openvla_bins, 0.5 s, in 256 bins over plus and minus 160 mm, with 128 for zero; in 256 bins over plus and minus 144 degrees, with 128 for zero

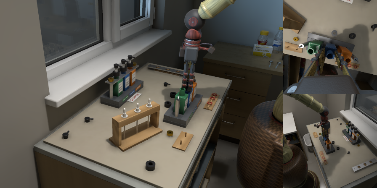R 199 -43 1183, -4 89 46, 15 -45 88, 36. Base. Camera 655, 3 -88 -47

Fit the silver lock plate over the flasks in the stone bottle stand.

129 103 116 128 128 128 70 128 128 128
